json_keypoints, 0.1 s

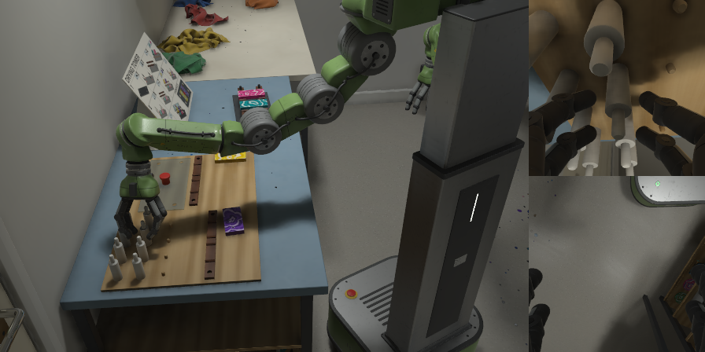R 338 -310 23, 0 0 -100, 0 100 0, 126, tips 18 -74 147, 18 74 147, -18 74 147, -18 -74 147. L 149 811 63, -34 23 -91, -56 -83 0, 37, tips 18 27 147, 18 -26 147, -18 -27 147, -18 26 147. Base. Camera -830 936 887, 73 -35 -58, -47 -88 -5
{"right": {"points": [337.7, -309.9, 142.6, 337.5, -383.0, 22.6, 337.5, -236.9, 22.6], "thumb": [18.4, -73.8, 146.7], "index": [18.4, 73.6, 146.7], "middle": [-18.4, 73.6, 146.7], "ring": [-18.4, -73.6, 146.7]}, "left": {"points": [189.9, 784.0, 172.9, 133.3, 787.7, 63.4, 165.3, 834.7, 63.2], "thumb": [18.1, 26.6, 146.8], "index": [18.4, -26.2, 146.8], "middle": [-18.4, -26.6, 146.6], "ring": [-18.4, 26.3, 146.8]}, "base": [0.0, 0.0, 0.000]}

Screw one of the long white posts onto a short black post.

{"right": {"points": [337.7, -310.2, 142.5, 337.6, -383.1, 22.4, 337.6, -237.0, 22.6]}, "left": {"points": [189.9, 784.0, 172.8, 135.7, 791.3, 63.3, 162.9, 831.1, 63.1], "thumb": [18.1, 20.6, 146.8], "index": [18.4, -20.2, 146.8], "middle": [-18.4, -21.1, 146.6], "ring": [-18.4, 20.3, 146.8]}, "base": [-0.1, -0.1, 0.000]}
